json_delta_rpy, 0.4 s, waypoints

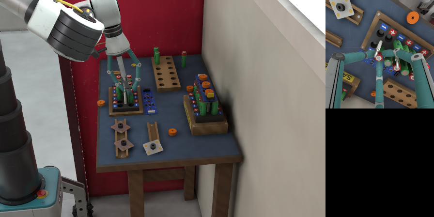R 449 -66 65, 19 -7 -98, 3 100 -7, 14, tips 0 -14 199, 11 5 199, -13 6 199. Camera 410 -1320 804, 10 83 -55, 99 -12 -1

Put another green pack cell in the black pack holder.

{"arm": {"position": {"x": 0.1, "y": 0.2, "z": -0.9}, "rotation": {"roll": -0.1, "pitch": -0.1, "yaw": 0.5}, "grip": 0.10, "thumb": {"thumb_x": 0.0, "thumb_y": -1.3, "thumb_z": 0.1}, "index": {"index_x": 1.6, "index_y": 1.3, "index_z": 0.2}, "middle": {"middle_x": -1.4, "middle_y": 1.3, "middle_z": 0.3}}}
